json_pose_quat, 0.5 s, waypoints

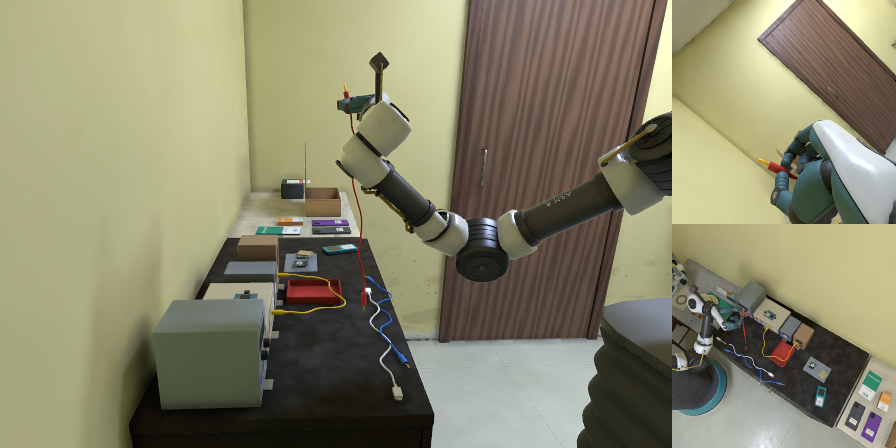R 426 -575 503, 55 -84 2, -83 -54 12, 0, tips 18 35 106, 19 55 108, 7 45 65, -10 42 58, -21 41 52. Base. Camera 624 378 538, -18 -94 -30, -98 18 1
{"arm": {"position": [0.426, -0.575, 0.503], "rotation": [0.379, 0.634, -0.294, 0.606], "gripper": 0.000, "thumb": [0.018, 0.035, 0.106], "index": [0.019, 0.055, 0.108], "middle": [0.007, 0.045, 0.065], "ring": [-0.010, 0.042, 0.058], "little": [-0.021, 0.041, 0.052]}, "base": [0.000, 0.000, 0.000]}

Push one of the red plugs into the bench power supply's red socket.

{"arm": {"position": [0.503, -0.481, 0.468], "rotation": [0.229, 0.693, -0.243, 0.639], "thumb": [0.019, 0.042, 0.103], "index": [0.020, 0.048, 0.104], "middle": [0.007, 0.045, 0.063], "ring": [-0.010, 0.043, 0.056], "little": [-0.022, 0.042, 0.051]}}
